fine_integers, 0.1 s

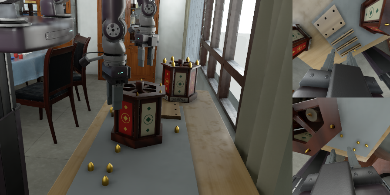R 356 -151 178, 0 0 -100, 51 -86 0, 38. L 423 220 232, -1 -1 -100, -70 -71 1, 40. Base. Camera 496 -927 471, -5 94 -32, 100 7 4
35589,-15054,17844,-30264,-8337,-36,3769,42320,21981,23203,28986,-11887,-71,4035,0,0,0

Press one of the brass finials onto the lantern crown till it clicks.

35389,-16112,12466,-30273,-8343,-77,3769,42366,21990,23174,28993,-11889,-77,4035,2,5,3
